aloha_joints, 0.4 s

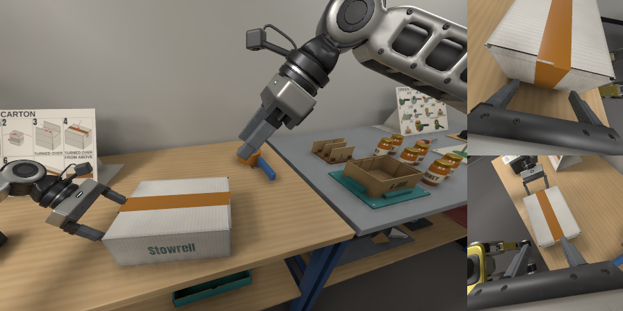R joints 105 37 -74 102 117 -78 -14, 406 -24 288, 5 57 -82, 100 -8 0, 60. L joints 67 75 -76 91 129 -70 -81, 431 298 53, 5 -71 -71, -100 -8 0, 98. Torso joints 343. Base. Camera 131 -1 421, 86 -1 -50, -1 -100 0
[1.163, 1.307, -1.319, 1.594, 2.248, -1.220, -1.413, 0.89, 1.837, 0.649, -1.290, 1.783, 2.044, -1.353, -0.252, 0.54, 0.343, 0.000, 0.000, 0.000]

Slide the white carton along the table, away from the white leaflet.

[1.156, 1.276, -1.318, 1.683, 2.195, -1.136, -1.304, 0.89, 1.837, 0.649, -1.290, 1.783, 2.044, -1.353, -0.252, 0.54, 0.343, 0.000, 0.000, 0.000]
